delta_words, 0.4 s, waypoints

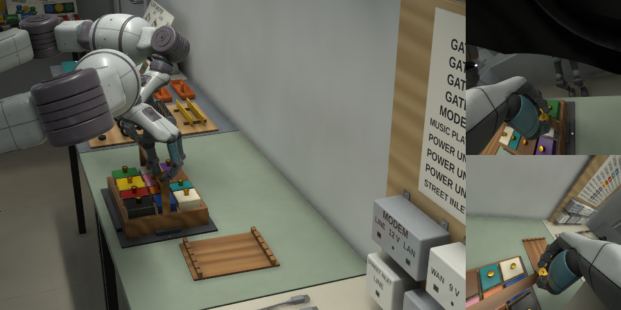R -181 686 1493, -1 100 2, 85 2 -53, 16, tips 21 40 153, 33 77 154, 9 76 154. L -262 687 1742, 1 100 -1, 61 0 79, 16, tips 21 -40 153, 34 -75 155, 9 -77 154. Base. Camera 1708, -1 40 92, 100 2 0

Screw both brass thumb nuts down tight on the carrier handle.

R right 2 tipnear 1 cw 39 close 14t501503499i500498500m501500500 L right 1 near 2 tipaway 1 cw 39 close 14t499497499i499501499m500501499 B500500500
